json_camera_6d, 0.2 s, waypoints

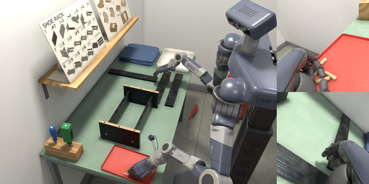R 173 -87 1770, 0 79 61, -95 -19 24, 80, tips 15 -1 124, 21 94 125, 4 95 125, -13 95 122, -28 96 107. L -21 409 1242, -34 55 76, 80 -25 54, 0, tips 18 -36 106, 20 -54 108, 7 -45 63, -10 -42 56, -22 -41 51. Base. Camera 1093, 0 -79 -62
{"right": {"position": [0.173, -0.087, 1.770], "rotation": [-0.306, 0.585, -0.751, -0.952, -0.189, 0.240], "gripper": 0.080, "thumb": [0.015, -0.001, 0.124], "index": [0.021, 0.094, 0.125], "middle": [0.004, 0.095, 0.125], "ring": [-0.013, 0.095, 0.122], "little": [-0.028, 0.096, 0.107]}, "left": {"position": [-0.021, 0.409, 1.242], "rotation": [-0.490, -0.795, 0.358, 0.801, -0.249, 0.544], "gripper": 0.000, "thumb": [0.018, -0.036, 0.106], "index": [0.020, -0.054, 0.108], "middle": [0.007, -0.045, 0.063], "ring": [-0.010, -0.042, 0.056], "little": [-0.022, -0.041, 0.051]}, "base": [0.000, 0.000, 0.000]}

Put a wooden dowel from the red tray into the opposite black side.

{"right": {"position": [0.173, -0.087, 1.770], "rotation": [-0.306, 0.585, -0.752, -0.952, -0.190, 0.240], "gripper": 0.080, "thumb": [0.015, -0.001, 0.124], "index": [0.021, 0.095, 0.125], "middle": [0.004, 0.094, 0.125], "ring": [-0.013, 0.095, 0.122], "little": [-0.027, 0.096, 0.107]}, "left": {"position": [-0.021, 0.399, 1.234], "rotation": [-0.490, -0.795, 0.357, 0.800, -0.248, 0.546], "gripper": 0.000, "thumb": [0.018, -0.040, 0.104], "index": [0.020, -0.049, 0.105], "middle": [0.007, -0.045, 0.062], "ring": [-0.010, -0.043, 0.056], "little": [-0.022, -0.042, 0.050]}, "base": [0.000, 0.000, 0.000]}
